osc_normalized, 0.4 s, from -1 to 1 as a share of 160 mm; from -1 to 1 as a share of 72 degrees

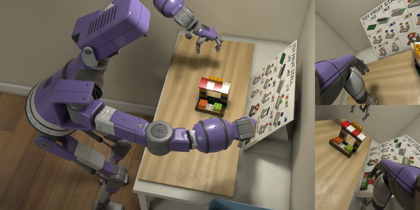R 674 -137 105, 4 -2 -100, 25 97 -1, 38, tips 15 10 114, 15 83 115, 6 43 74, -10 41 66. L 524 281 167, 1 0 -100, -97 -26 -1, 70, tips 15 -4 124, 24 -89 125, 6 -89 125, -10 -40 66. Base. Camera 507 -1076 1498, -10 61 -79, 99 10 -5

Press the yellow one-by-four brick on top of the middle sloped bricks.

done
